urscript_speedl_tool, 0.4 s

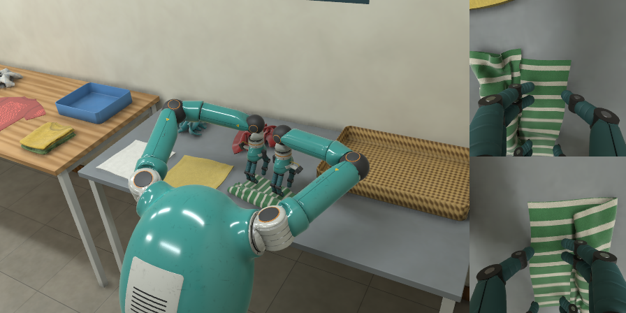R 80 1116 1401, -1 100 -1, -67 -2 -74, 41, tips 0 -30 145, 12 29 146, -12 29 146. L -14 1116 1490, -1 100 -1, 67 1 74, 41, tips 0 30 145, 12 -28 146, -12 -29 146. Base. Camera 1153, -5 56 82, 100 10 0

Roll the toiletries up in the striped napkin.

speedl(in_tool([-0.003, -0.001, 0.029, 0.00, 0.00, 0.00]), a=5) # right
rq_move(171) # right
set_thumb([0.000, 0.000, 0.000]) # right
set_index([0.000, 0.000, 0.000]) # right
set_middle([0.000, 0.000, 0.000]) # right
speedl(in_tool([0.003, 0.008, 0.029, 0.00, 0.00, 0.00]), a=5) # left
rq_move(171) # left
set_thumb([0.000, 0.000, 0.000]) # left
set_index([0.000, 0.000, 0.000]) # left
set_middle([0.000, 0.000, 0.000]) # left
set_base([0.000, 0.000, 0.000])
